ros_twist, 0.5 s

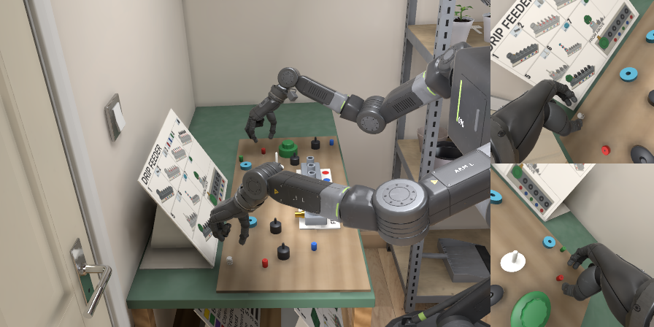R 572 -468 75, 0 0 -100, 98 21 0, 38, tips 15 20 124, 24 73 126, 7 73 125, -10 40 66, -22 39 59. L 658 98 83, 0 0 -100, -89 46 0, 37, tips 15 -21 125, 24 -72 125, 6 -73 125, -10 -40 66, -21 -39 60. Base. Camera 565 1095 843, 4 -87 -49, -100 -1 -7

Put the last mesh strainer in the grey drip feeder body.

right_twist: {linear: {x: 0.000, y: 0.000, z: 0.000}, angular: {x: 0.00, y: 0.00, z: 0.00}}
right_gripper: {position: 0.038}
right_thumb: {thumb_x: 0.000, thumb_y: 0.000, thumb_z: 0.000}
right_index: {index_x: 0.000, index_y: 0.000, index_z: 0.000}
right_middle: {middle_x: 0.000, middle_y: 0.000, middle_z: 0.000}
right_ring: {ring_x: 0.000, ring_y: 0.000, ring_z: 0.000}
right_little: {little_x: 0.000, little_y: 0.000, little_z: 0.000}
left_twist: {linear: {x: 0.014, y: 0.016, z: -0.013}, angular: {x: 0.00, y: 0.00, z: 0.00}}
left_gripper: {position: 0.037}
left_thumb: {thumb_x: 0.000, thumb_y: 0.000, thumb_z: 0.000}
left_index: {index_x: 0.000, index_y: 0.000, index_z: 0.000}
left_middle: {middle_x: 0.000, middle_y: 0.000, middle_z: 0.000}
left_ring: {ring_x: 0.000, ring_y: 0.000, ring_z: 0.000}
left_little: {little_x: 0.000, little_y: 0.000, little_z: 0.000}
cmd_vel: {linear: {x: 0.000, y: 0.000}, angular: {z: 0.000}}
